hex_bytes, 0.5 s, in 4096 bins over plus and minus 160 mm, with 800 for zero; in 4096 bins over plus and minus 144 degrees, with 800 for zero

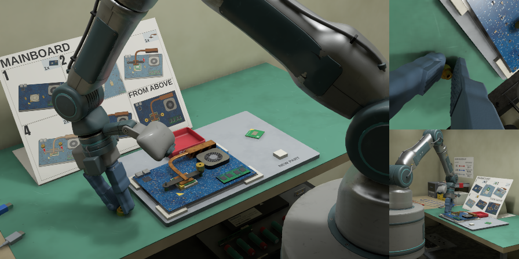R -180 690 915, 27 95 -13, 87 -30 -40, 14. Camera 710, -3 49 87, 100 5 0

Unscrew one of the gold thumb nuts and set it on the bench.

7E782D79882C8AF804DEB
